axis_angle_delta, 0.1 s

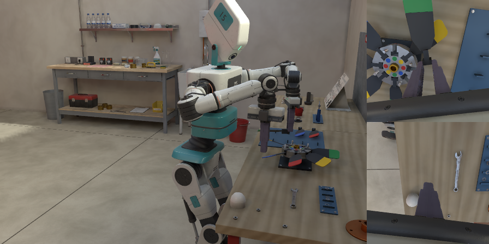R 405 -399 184, 0 0 -100, 100 -1 0, 0. L 414 78 144, -1 0 -100, -40 92 1, 20. Base. Camera 730 -1723 651, -44 86 -26, 89 45 -1

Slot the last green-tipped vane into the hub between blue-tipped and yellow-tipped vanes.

right position: 0.0 0.0 0.0; rotation: 0.68 -0.66 -0.32 0.1; gripper: 0.0
left position: 1.3 -5.6 -0.1; rotation: -0.05 -0.02 -1.00 9.0; gripper: 0.0
base: 0.0 0.0 0.0
